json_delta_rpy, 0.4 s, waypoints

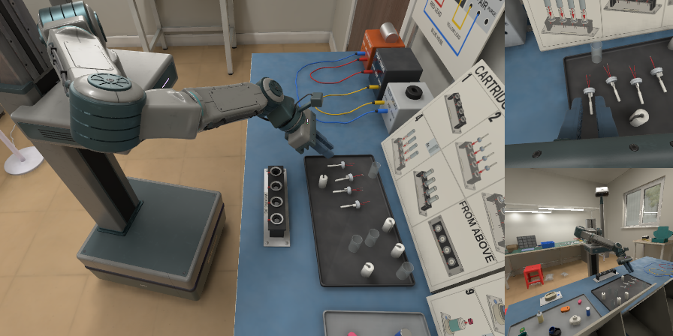R 659 4 67, 73 6 -69, 9 -100 0, 16. Base. Camera 617 -579 652, -17 63 -76, 97 22 -4

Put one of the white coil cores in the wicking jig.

{"arm": {"position": {"x": 18.0, "y": 1.0, "z": -46.4}, "rotation": {"roll": 0.0, "pitch": 0.0, "yaw": 1.3}}}
